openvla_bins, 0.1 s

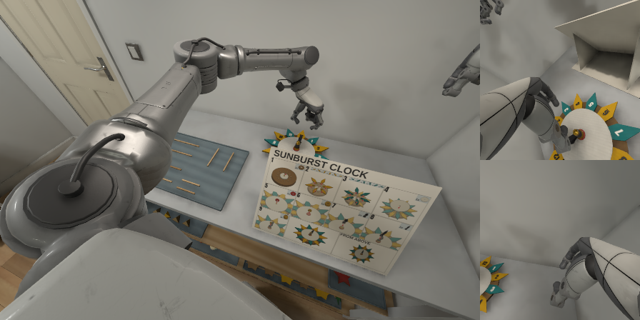R 511 -173 438, -11 59 80, 66 -56 50, 17, tips 16 28 122, 18 74 124, 7 47 80, -11 44 72. L 258 -137 709, 0 66 75, -82 -43 38, 27, tips 15 -21 122, 17 -81 124, 7 -47 80, -11 -43 71. Base. Head 35 48. Camera 1478, 0 -66 -75

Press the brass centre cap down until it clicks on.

128 128 128 128 128 128 41 128 128 128 128 128 128 128 128 128 128 128 128 121 136 111 128 128 128 70 128 128 128 128 128 128 128 128 128 128 128 128 128 128 128 128 128
